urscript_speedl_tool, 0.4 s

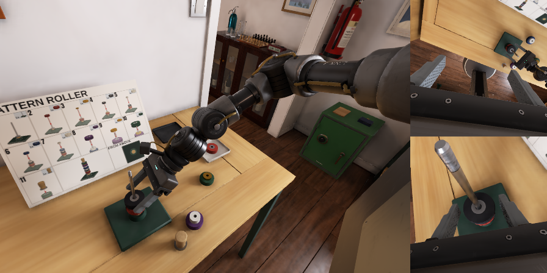R -139 484 321, -65 67 -37, -50 0 87, 68. L -325 70 182, 0 100 0, 64 0 77, 110. Camera 582, 7 62 78, 99 -11 0

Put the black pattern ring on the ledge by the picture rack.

speedl(in_tool([0.002, 0.001, 0.005, 0.01, 0.00, 0.00]), a=5) # right
rq_move(227) # right
speedl(in_tool([0.000, 0.000, 0.000, 0.00, 0.00, 0.00]), a=5) # left
rq_move(0) # left
